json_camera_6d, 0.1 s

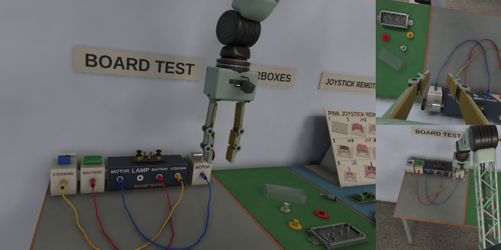R 92 82 762, -11 96 25, -94 -1 -35, 59. Base. Camera 416, 11 -96 -25
{"arm": {"position": [0.092, 0.082, 0.762], "rotation": [0.337, 0.271, -0.902, -0.935, -0.014, -0.354], "gripper": 0.059}, "base": [0.000, 0.000, 0.000]}

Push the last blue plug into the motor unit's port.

{"done": true}
